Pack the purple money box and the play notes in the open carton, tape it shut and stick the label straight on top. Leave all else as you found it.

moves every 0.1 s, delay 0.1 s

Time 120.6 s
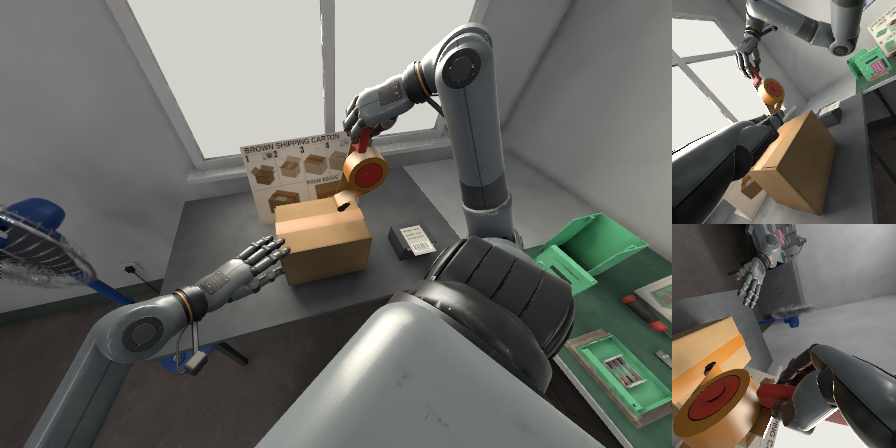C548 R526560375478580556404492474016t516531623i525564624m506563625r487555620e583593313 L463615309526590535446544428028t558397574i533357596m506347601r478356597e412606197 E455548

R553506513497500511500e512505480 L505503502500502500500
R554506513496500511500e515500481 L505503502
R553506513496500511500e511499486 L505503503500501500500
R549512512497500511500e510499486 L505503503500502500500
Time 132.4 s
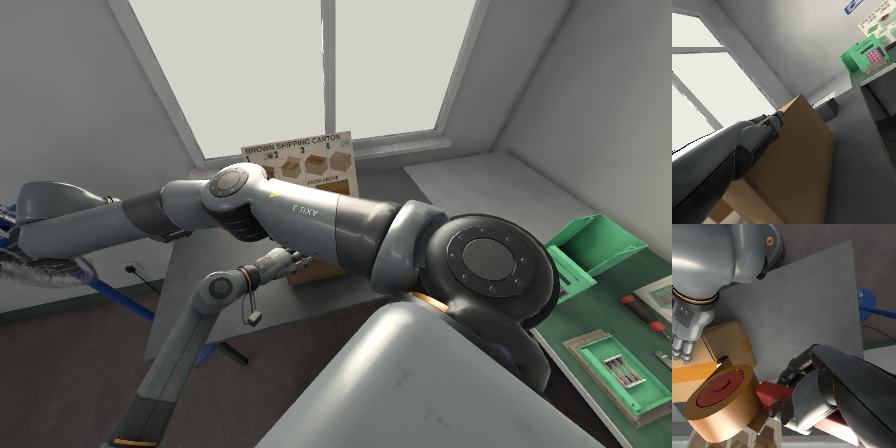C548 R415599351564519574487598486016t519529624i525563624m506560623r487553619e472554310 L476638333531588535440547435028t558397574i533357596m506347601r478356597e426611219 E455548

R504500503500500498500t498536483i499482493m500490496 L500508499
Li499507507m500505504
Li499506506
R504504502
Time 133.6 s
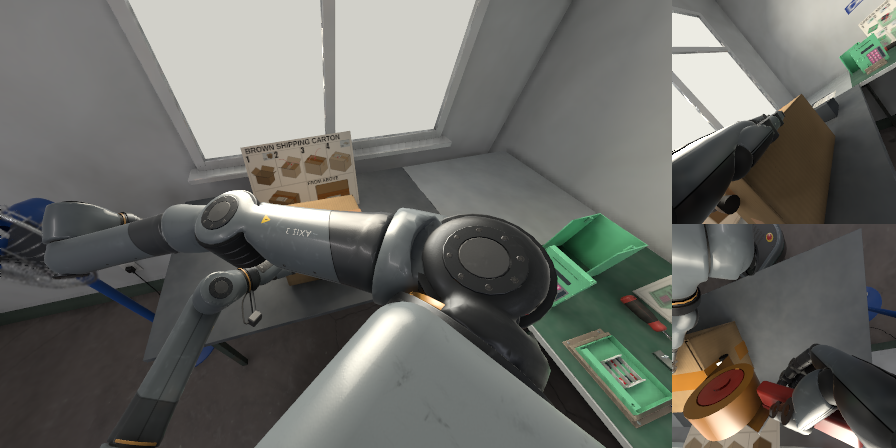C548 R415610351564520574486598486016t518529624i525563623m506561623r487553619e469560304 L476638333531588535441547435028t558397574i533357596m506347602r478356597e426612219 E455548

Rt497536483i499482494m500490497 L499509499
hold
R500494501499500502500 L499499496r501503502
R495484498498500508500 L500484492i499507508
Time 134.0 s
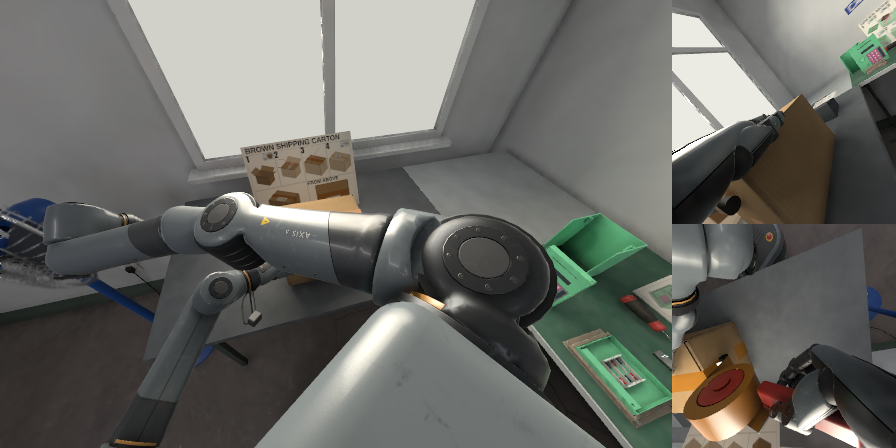C548 R414609350564522574484598485016t517530624i525563624m506562624r487553619e470559306 L476637332531589535441546434027t558397574i533359598m506348603r478357598e425611218 E455548

R493471497498500512500 L500472488i499506507m500503503
R494461495497500513500t502535484r500499499e518473533 L498466485i500499500m500499498r500499499
R496454496497500511500e516472528 L494467482i501495495m500496496r500497498
R499450497498500509500e514474520 L491468481i501494493m500496496e485494490
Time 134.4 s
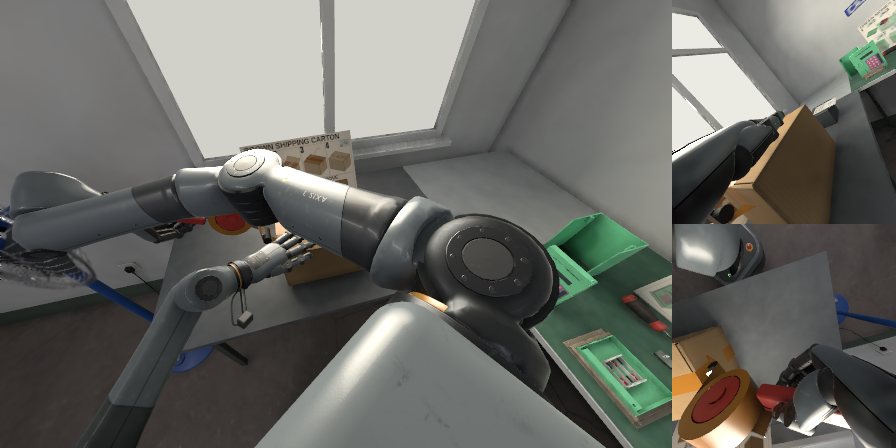C548 R410593349557537573465592481016t514531623i525563624m506563625r487554619e477547320 L474622326529590533440544433025t558397574i533362602m506350604r478357598e418607215 E455548

R500449499498501508500e512476514 L489469481i501495494e488488487
R500449500498501508500e511476510 L488470480i500498497m500499499
R501452499498500507500e510478507 L489473479
R500450499499500507500t504535484i499483494m500487495e509475504 L488471480
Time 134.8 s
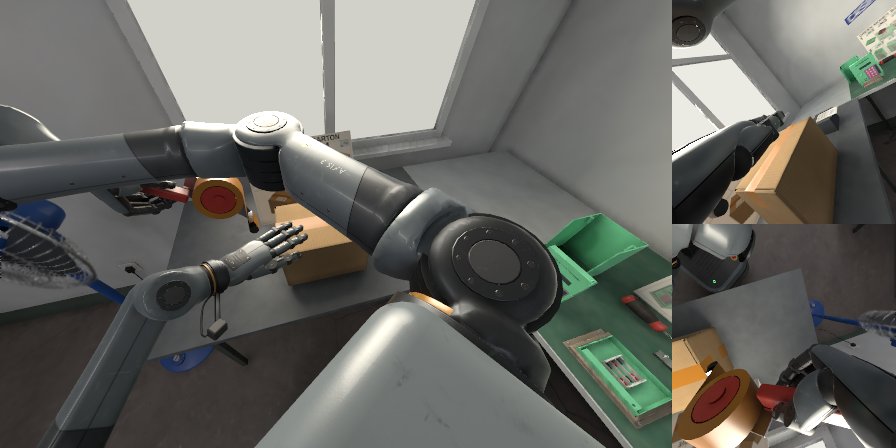C548 R410574349551547572453585477016t514531623i525563624m506563625r487554619e482538326 L469611317529590533440544433028t558397574i533358597m506347601r478356597e412605209 E455548

R500462499499500505500e505478501 L491479485
R500483499 L496491493
hold
hold
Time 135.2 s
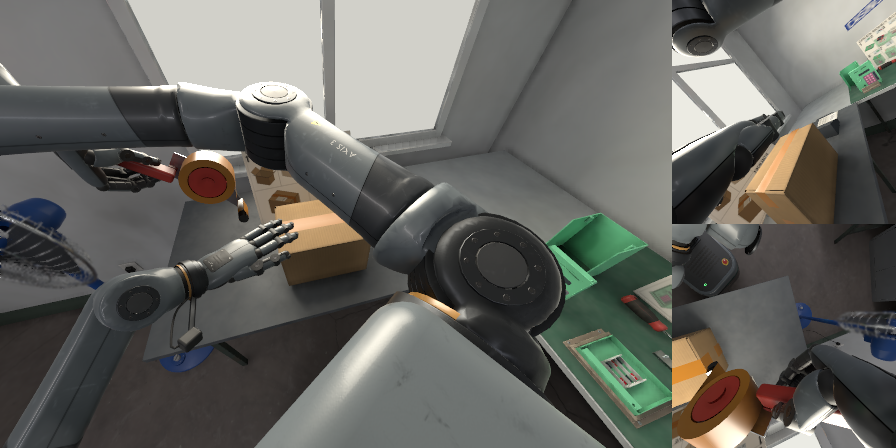C548 R410564349549551571448582476016t515531623i525563624m506563624r487554619e484533326 L467605314529590533440544433028t558397574i533358597m506347601r478356597e410603207 E455548

hold
Rt505535484
hold
R502498497
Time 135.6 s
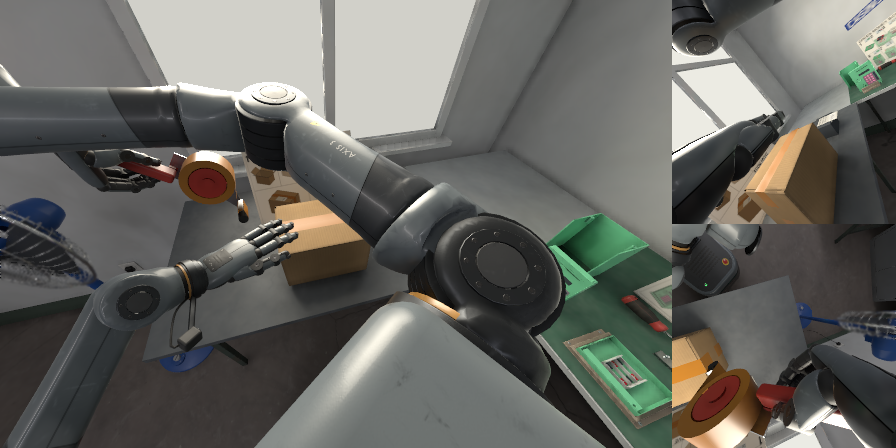C548 R410564349549551571449582476016t516530623i525563624m506563624r487553619e484533326 L467605314529590532440544433028t558397574i533358597m506347601r478356597e410603207 E455548

hold
R502499499
hold
hold
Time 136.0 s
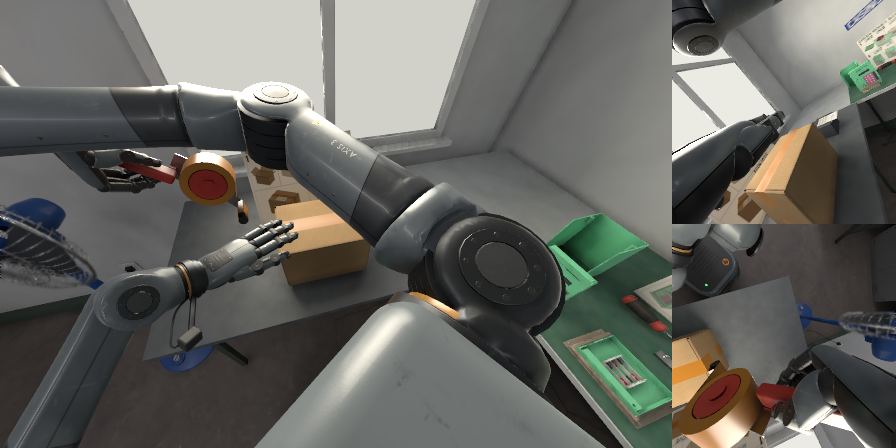C548 R411564348549551571449582476016t516531623i525563624m506563624r487553619e484533327 L467605314529590532440544433028t558397574i533358597m506347601r478356597e410603207 E455548

hold
B500500496
B499500488
B498500476
L502500500 B497500465
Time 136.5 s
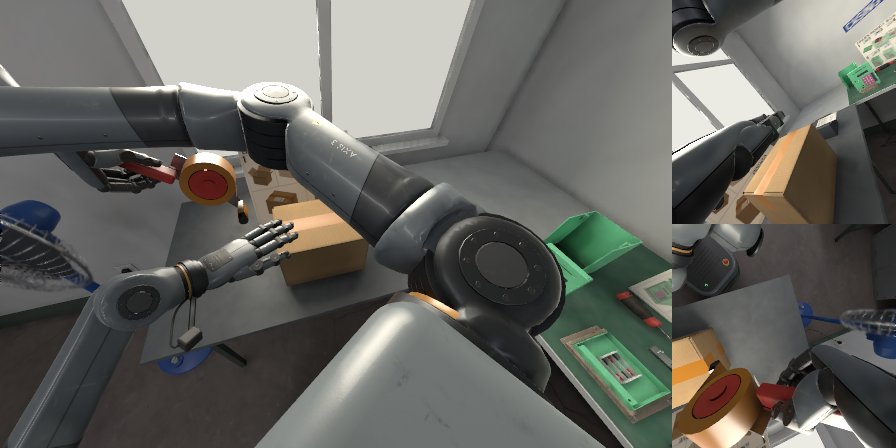C548 R411564348549551571449583476016t516531623i525563624m506563624r487553619e485533327 L467605314530590532440544433028t558397574i533358597m506347601r478356597e410603207 E455548

R503499501500501499500 B496500455
R503499501 B496500447
R502499500501500499500t505535483 L502499500 B495500440
B494500434
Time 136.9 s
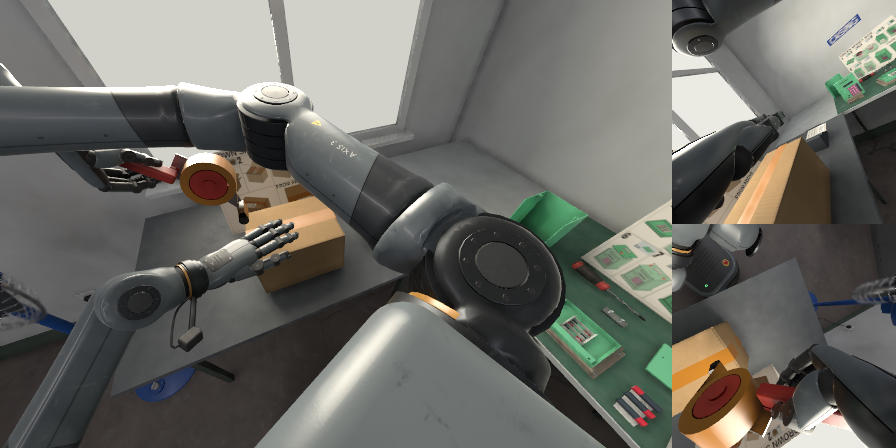C548 R411564348549550571449583477016t516531623i525563624m506563624r487553619e485533326 L467605314530590532440544433028t558397574i533358597m506347601r478356597e410603207 E455548

B494500428
R502498499 B494500424
B494501421
L501500500 B493501420
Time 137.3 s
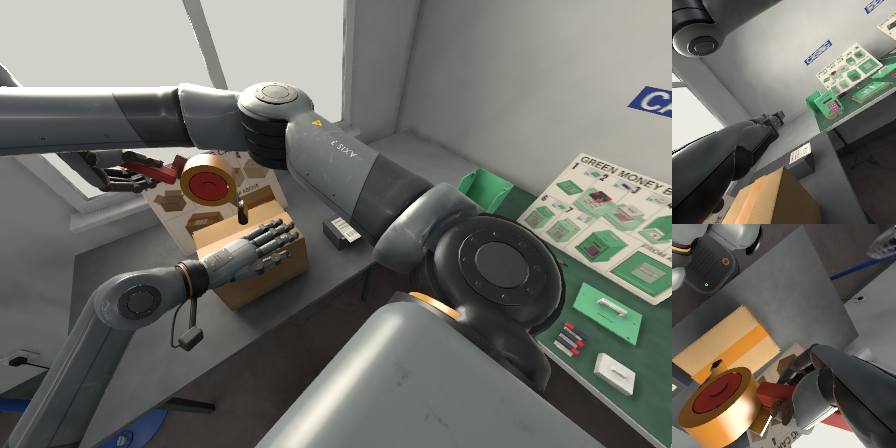C548 R411564348549550571449583477016t518531623i525564624m506563624r487553619e485533327 L467605314529590532440544433028t558397574i533358597m506347601r478356597e410603207 E455548

B493501420
B494501423
R501498498 B494501427
B494500432
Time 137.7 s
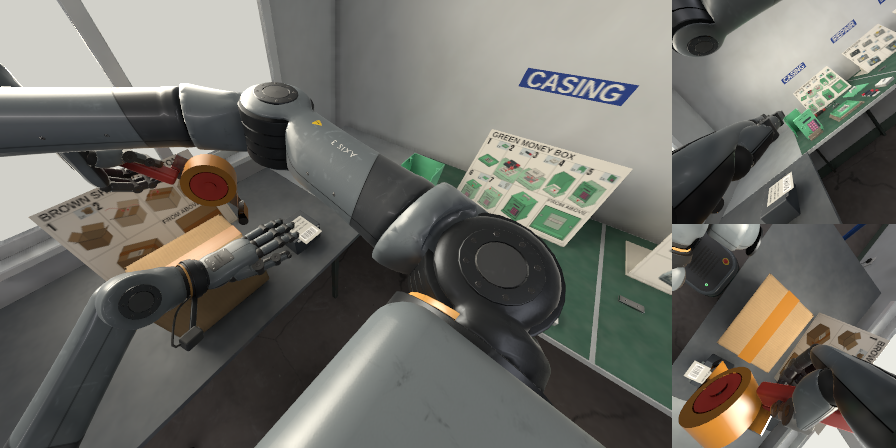C548 R411564348549550571449583477016t518531623i525564624m506563624r487553619e484533327 L467605314529590532440544433028t558397574i533358597m506347601r478356597e410603207 E455548

B495500438
B496500446
B496500455
R499499498 B497500464
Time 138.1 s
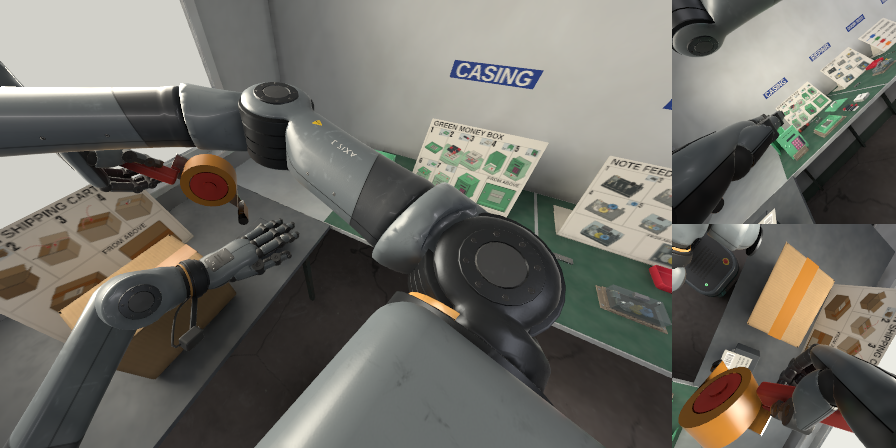C548 R411564348549550571449583477016t518531623i525564624m506563624r487553619e484533327 L467605314529590532440544433028t558397574i533358597m506347601r478356597e410603207 E455548

L499499498 B498500474
B499500485
R498499497 B500500497
L499500499 B507500507
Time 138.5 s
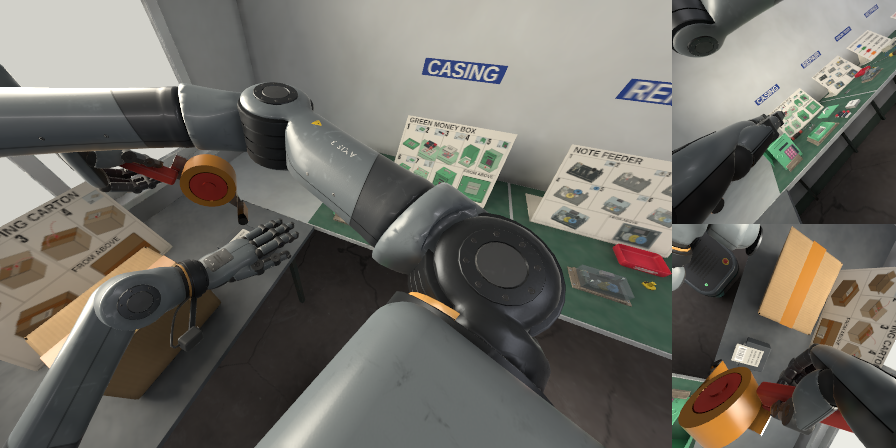C548 R410564348549550571449583477016t518531623i525564624m506563624r487553619e484533326 L467605314529590532440544433028t558397574i533358597m506347601r478356597e409603207 E455548

R499498498 B518500518
Rt502534484i499480493 B530501529
L496502502 B539502539
R495503502 B547502546
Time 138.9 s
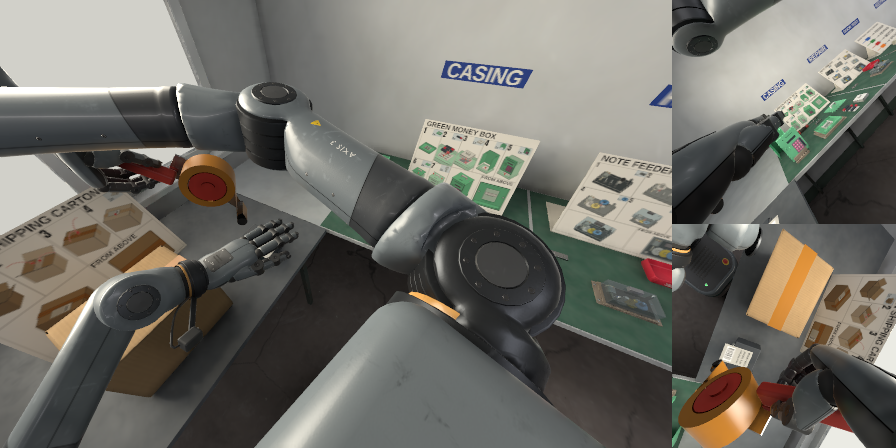C548 R410564348549550571448583477016t518531623i525564624m506563624r487553619e483533326 L466605313529590532439543433028t558397574i533358597m506347601r478356597e409603207 E455548

L497500499 B554503550
R499498497 B559503555
B561503557
L499500500 B561503556
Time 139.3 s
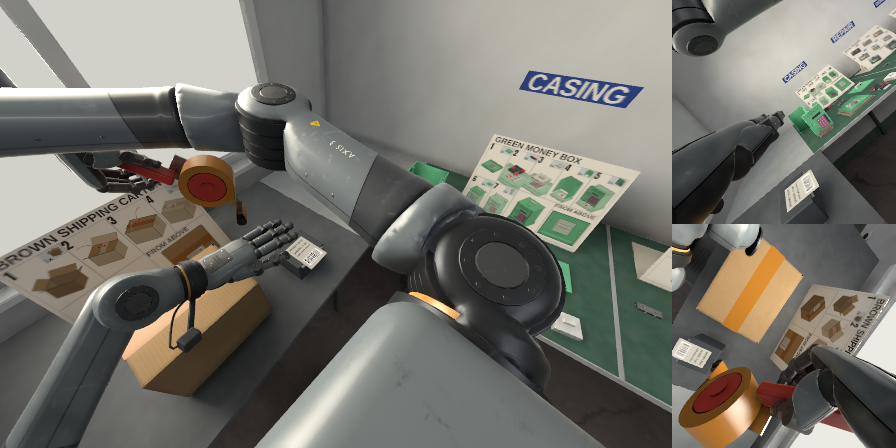C548 R410564348549550571449583477016t518531623i525564624m506563624r487553619e484533326 L467605313529590532440544433028t558397574i533358597m506347601r478356597e409603207 E455548

B558503554
B554503550
B548502544
B539502536
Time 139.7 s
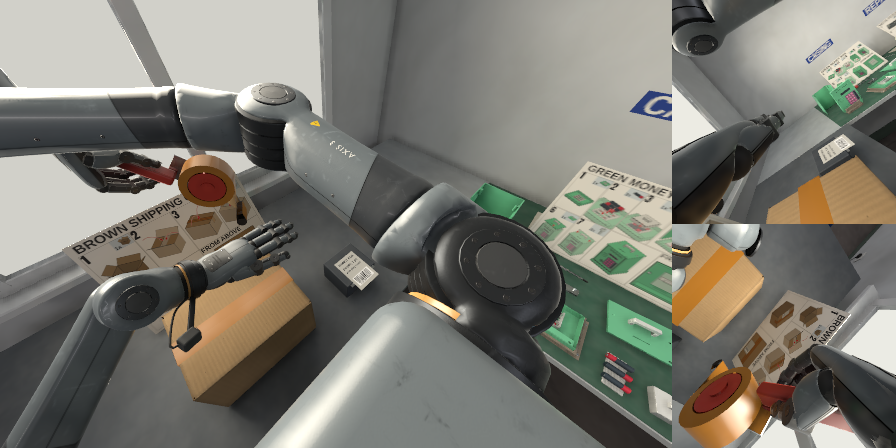C548 R410565348549550571449583477016t518531623i525564624m506563624r487553619e484533325 L467606313530590532440544433028t558397574i533358597m506347601r478356597e410603207 E455548

R503498498 B529501526
R504497498 B518501516
R505497499 L504499498 B508501505
hold
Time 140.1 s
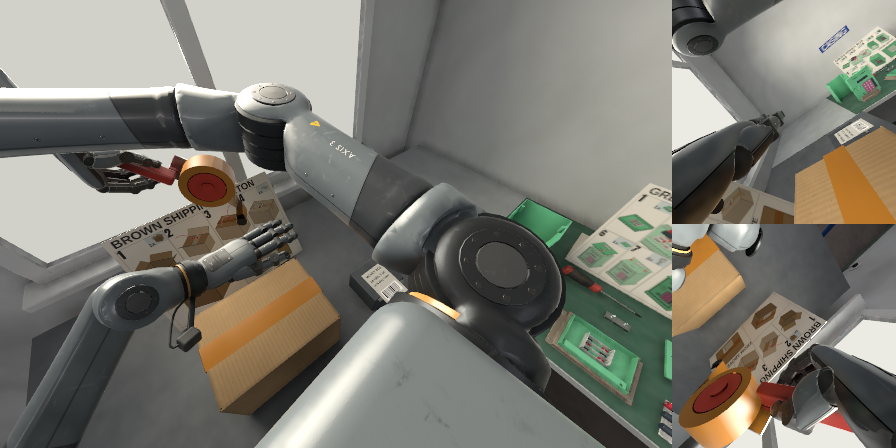C548 R411565348550550571449583477016t518531623i525564624m506563624r487553619e485533326 L467606313530590532440544433028t558397574i533358597m506347601r478356597e411603207 E455548

hold
hold
hold
L499500500
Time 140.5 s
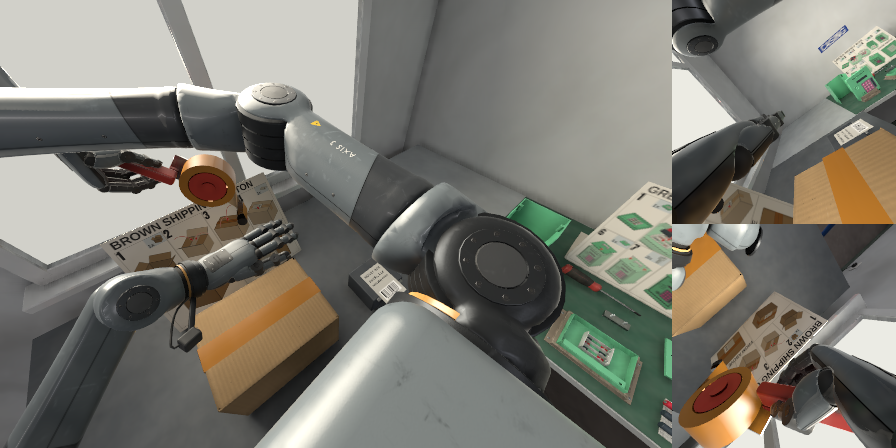C548 R410564348549550571449583477016t518531623i525564624m506563624r487553619e484533326 L467606313529590532440544433028t558397574i533358597m506347601r478356597e410603207 E455548

hold
hold
hold
Rt501534484i499480493r500500501
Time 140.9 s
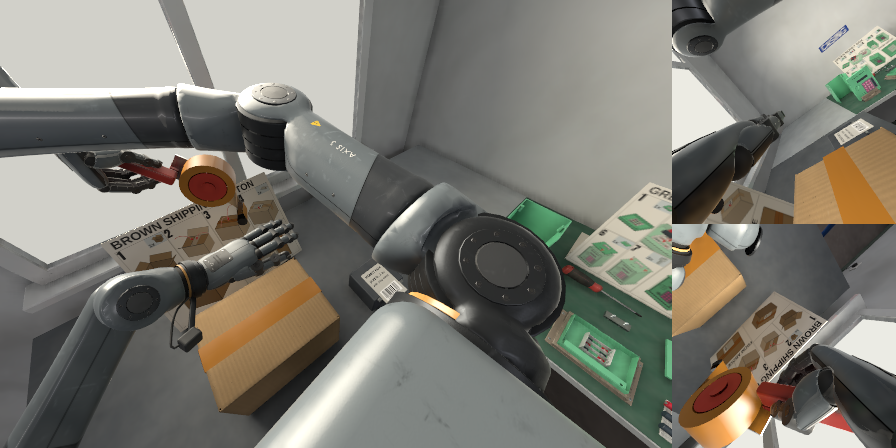C548 R410564348549550571449583477016t518531623i525564624m506563624r487553619e484533326 L467605313529590532440544433028t558397574i533358597m506347601r478356597e410603207 E455548

R503500501499500499500 B500500500
R519504507494499501500e522495519
R538509514488499502500e543497534
R549512518486500503500i499480493r500502500e553505537
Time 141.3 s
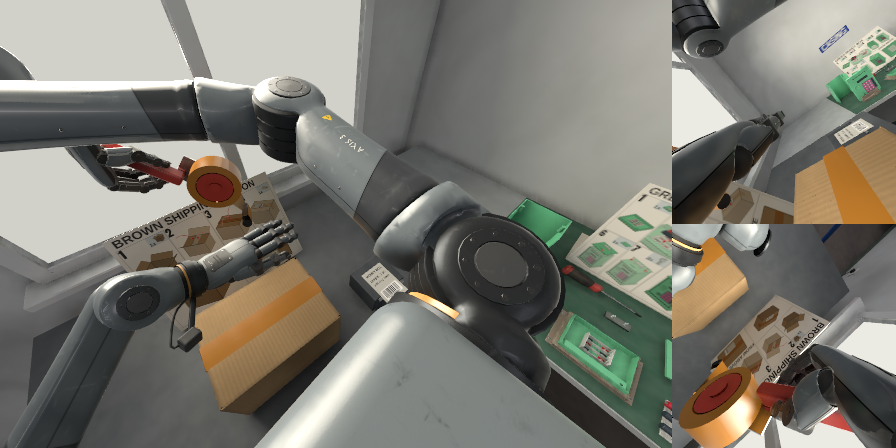C548 R419567351547558567447579469016t517531623i525564624m506563624r487553620e495532335 L467605314530590532440544433028t558397574i533358597m506347601r478356597e410603208 E455548

R550513519485500503500e554512532
R547514518485499502500e553513525
R544515517485499502500t501534484r500498499e552512519
R544515517485499502500e550511514
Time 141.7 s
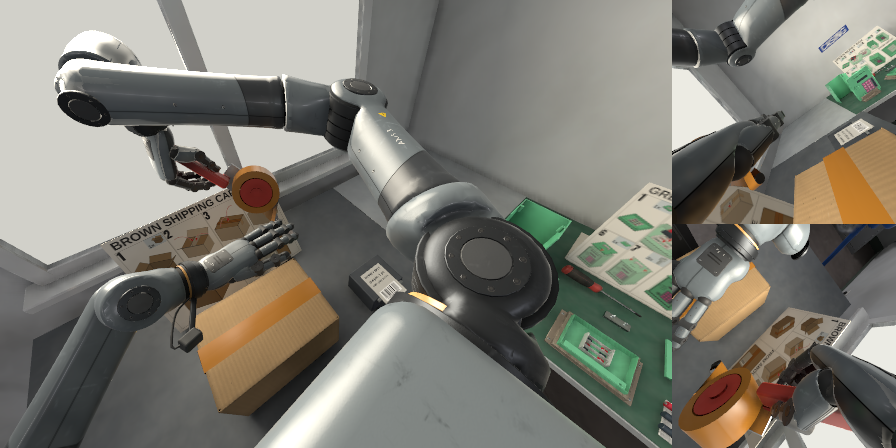C548 R438575358542574553443567452016t517531623i525564624m506563624r487555620e517538346 L467606313529590532440544433028t558397574i533358597m506347601r478356597e410603207 E455548

R545515518485499502500e550508509
R546516519485500502500
R546517519485500502500
R544517519486499502500
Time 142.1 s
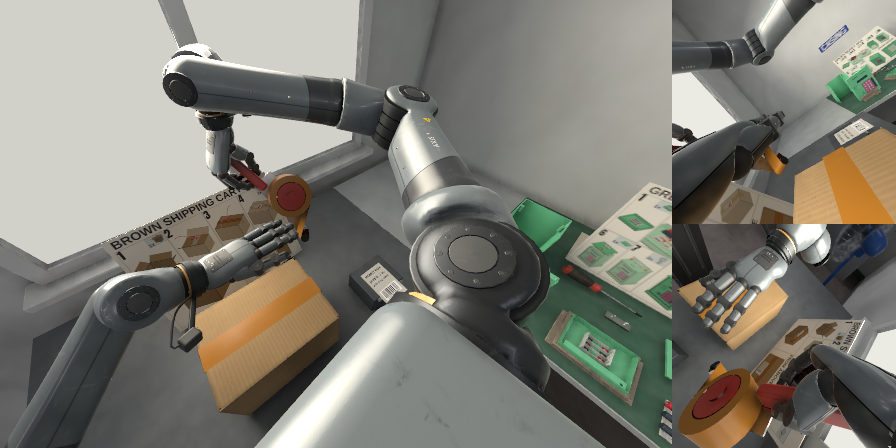C548 R458582366537586536441551438016t516531623i525563624m506563624r487554619e538541348 L467605313529590532440544433028t558397574i533358597m506347601r478356597e410603207 E455548

R543518518486499502500
R543519518485499502500
R543519518486499503500t504535484i499482493
R543520518486500503500
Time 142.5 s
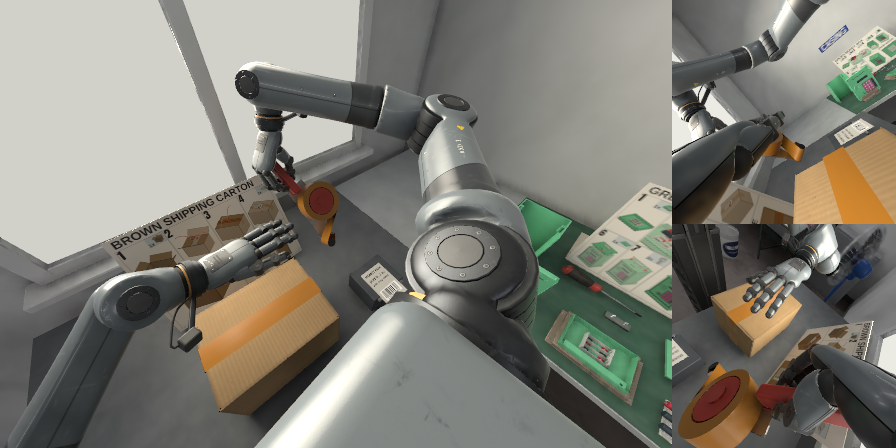C548 R477592373531594517440533427016t515530623i525563624m506563624r487554619e553543346 L467606313529590532440544433028t558397574i533358597m506347601r478356597e410603207 E455548

R542521518486499502500e517501495
R542521518486499502500
R538519516487499502500
R524512509492499500500
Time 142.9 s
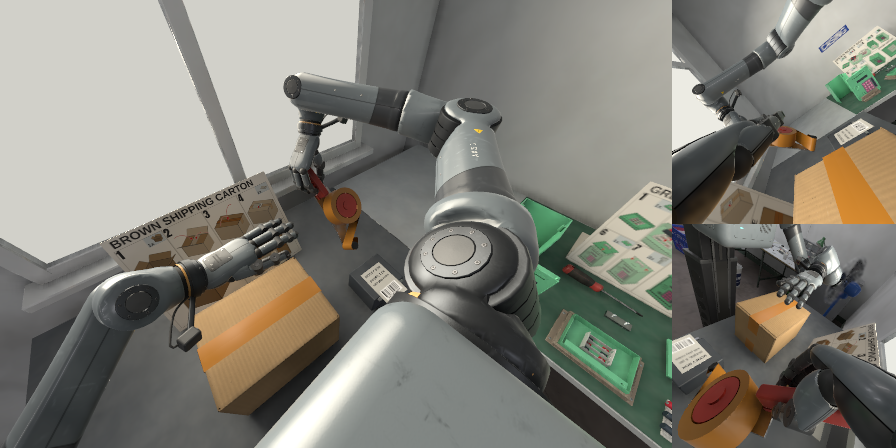C548 R495601380525597498439514422016t515530623i525562624m506563624r487554619e560544344 L467605313529590532440544433028t558397574i533358597m506347601r478356597e409603207 E455548

R508503502497500499500
Rt506536484
hold
hold
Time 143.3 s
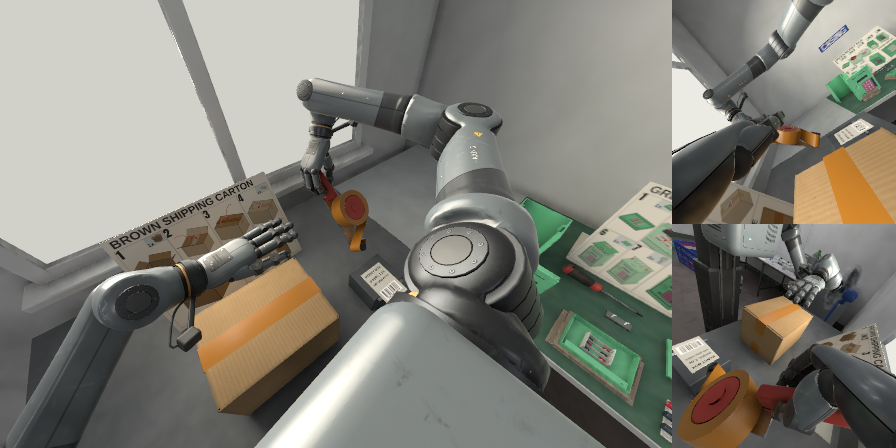C548 R497602381525597495439512421016t515530623i525562624m506563624r487553619e560545345 L467605313529590532440544433028t558397574i533358597m506347601r478356597e410603207 E455548

R500499500
R501509500500501499500
R501526499500502499500
R501537498500503499500
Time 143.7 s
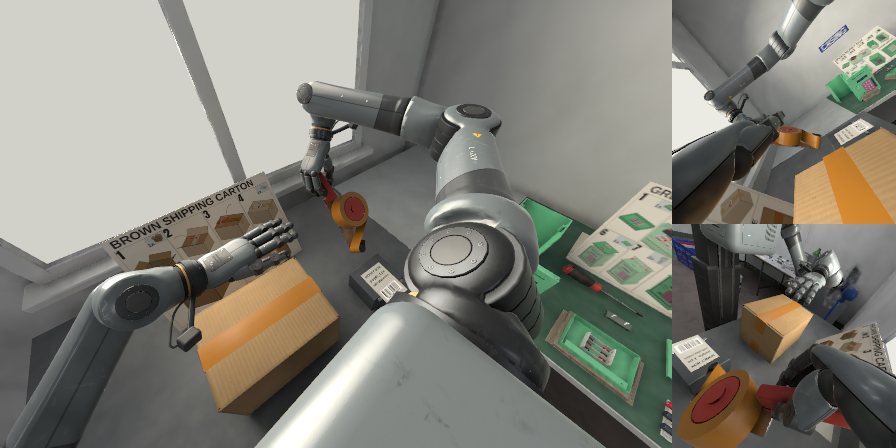C548 R497608381525597495438512422016t515530623i525562624m506563624r487553619e560547345 L467605313529590532440544433028t558397574i533358597m506347601r478356597e409603207 E455548

R500540499501503499500
R497536501501502499500
R494528505
R490521508
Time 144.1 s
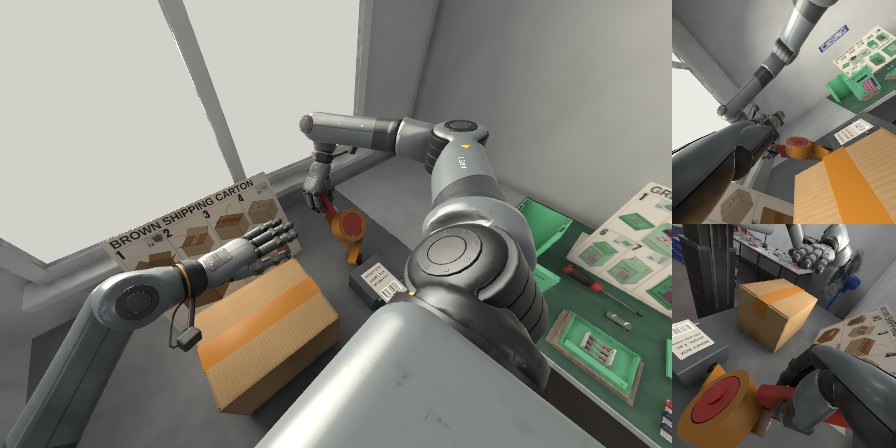C548 R496624382525597495436513424016t515530623i525562624m506563624r487553619e557554345 L467605313529590532440544433028t558397574i533358597m506347601r478356597e409603207 E455548

R488519509t507536483m500488496
R488520509
R489522509e479511501
R490522510e479510500
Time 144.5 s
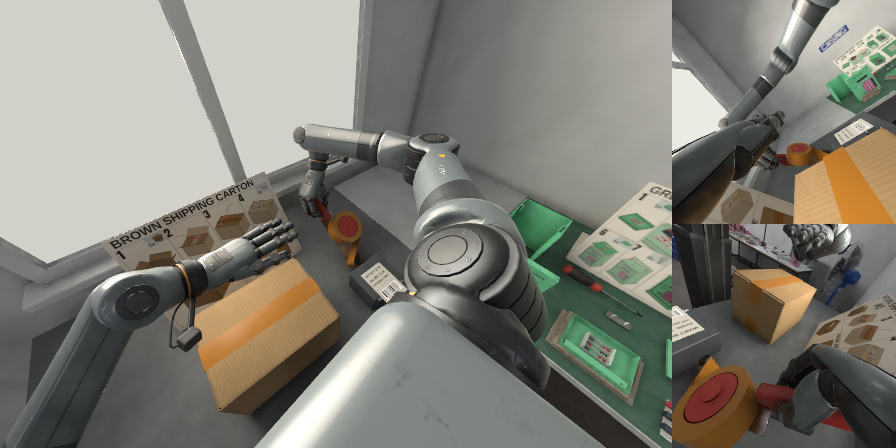C548 R491633386526596494436513424016t515530623i525562623m506563625r487556620e547560347 L467605313529590532440544433028t558397574i533358597m506347601r478356597e410603207 E455548

R491522509502500501500i499485495m500487495r500495498e482511499
R493522507e485511498
R494522506503500502500e489510497
R494522505504500503500t509536483r500495497e491510498
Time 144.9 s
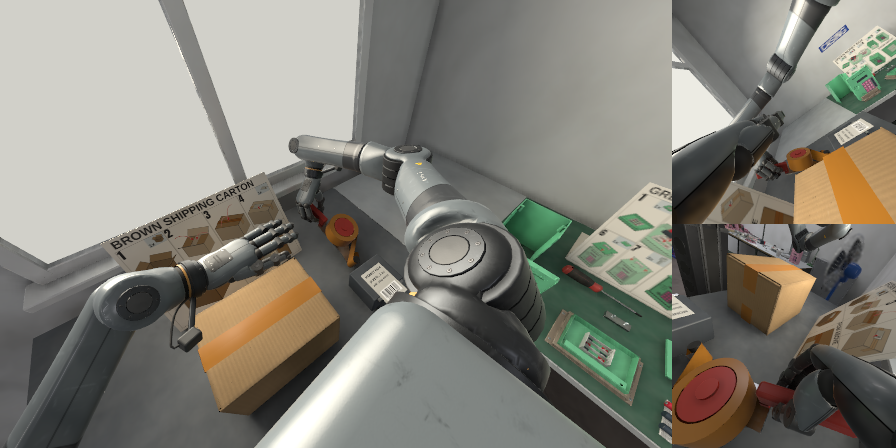C548 R488642389526596494436512424016t514530623i525561623m506564625r486558622e538566346 L467605313529590532440544433028t558397574i533358597m506347601r478356597e410603207 E455548

R495522506e491510496
R495522506504500503500e490510497
R494522506504500503500i499486496m500487495r501489495e489509495
R494521506504500503500r501487494e485509495
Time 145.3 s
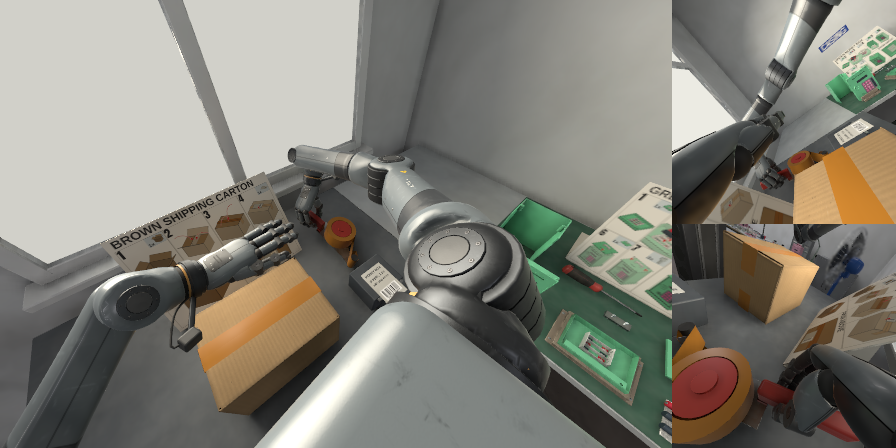C548 R486652391524597496436513425016t515529623i525562623m506563625r486563623e530571345 L467605313529590532440544433028t558397574i533358597m506347601r478356597e410603207 E455548

R494521506504500503500e480510495
R495516505
R497508503
hold
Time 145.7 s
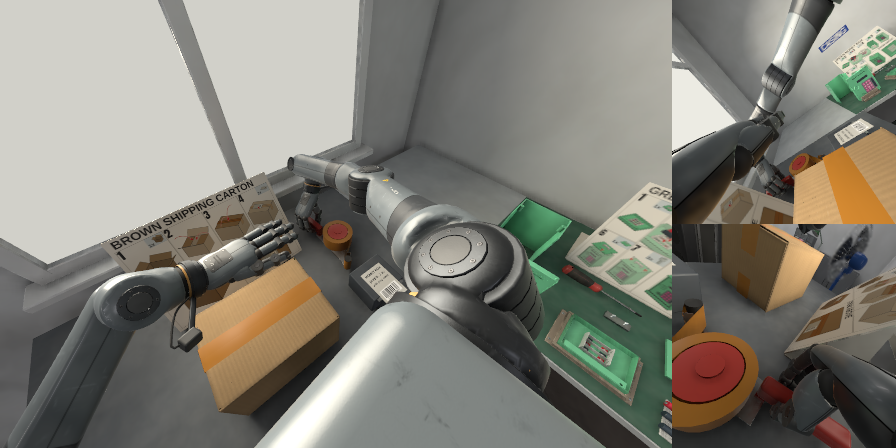C548 R484659393522598498436513425016t517529623i525562624m506562625r486560622e522574342 L467606313529590532440544433028t558397574i533358597m506347601r478356597e410603207 E455548

hold
R499499502502501501500
R499500502
hold
